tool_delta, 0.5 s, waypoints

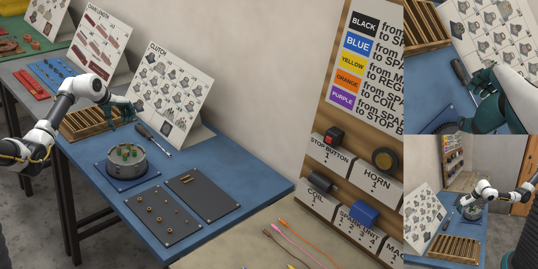R -236 865 1303, 22 97 -8, 45 -3 89, 49, tips 15 14 125, 21 78 125, 4 79 125, -12 80 122, -27 82 109. Base. Camera 1852, 4 57 82, 100 -7 0

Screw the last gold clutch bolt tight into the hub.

R526518504495493469501t500499500i500501500m500500500r500500500l500500500
